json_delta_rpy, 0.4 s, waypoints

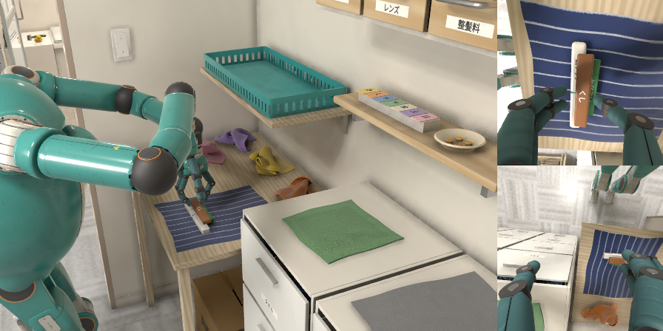R 387 -205 245, 0 0 -100, -16 99 0, 123, tips 0 -70 147, 12 70 148, -12 70 148. L 465 14 71, 0 -1 -100, 100 1 0, 38, tips 0 28 145, 12 -27 146, -12 -27 146. Base. Camera 87 -1371 868, 34 84 -43, 92 -39 -3

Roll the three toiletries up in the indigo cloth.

{"right": {"position": {"x": 0.7, "y": 10.4, "z": -14.1}, "rotation": {"roll": 0.0, "pitch": 0.0, "yaw": 11.8}, "grip": 0.91, "thumb": {"thumb_x": 0.0, "thumb_y": 5.9, "thumb_z": -1.4}, "index": {"index_x": 0.0, "index_y": -5.4, "index_z": -1.3}, "middle": {"middle_x": 0.0, "middle_y": -5.4, "middle_z": -1.3}}, "left": {"position": {"x": -5.1, "y": 10.3, "z": 0.1}, "thumb": {"thumb_x": 0.0, "thumb_y": 0.5, "thumb_z": 0.5}, "index": {"index_x": 0.0, "index_y": 0.9, "index_z": 0.5}, "middle": {"middle_x": 0.0, "middle_y": 0.0, "middle_z": 1.0}}, "base": {"forward": 0.0, "left": 0.2, "turn_left": 0.0}}
